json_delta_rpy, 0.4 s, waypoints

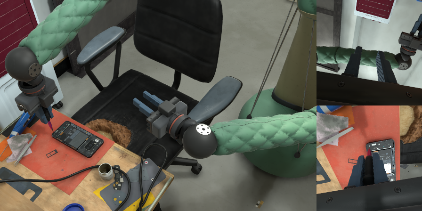R 993 -630 94, 0 1 -100, -100 -6 0, 15. L 842 -376 180, -20 -98 0, 98 -20 0, 28. Camera 1323 -9 817, -56 -37 -74, -54 84 -1

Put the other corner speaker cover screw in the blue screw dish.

{"right": {"position": {"x": -1.4, "y": 0.3, "z": -0.9}, "rotation": {"roll": -0.1, "pitch": 0.4, "yaw": -50.9}, "grip": 0.00}, "left": {"rotation": {"roll": -0.1, "pitch": 0.0, "yaw": 0.0}}}
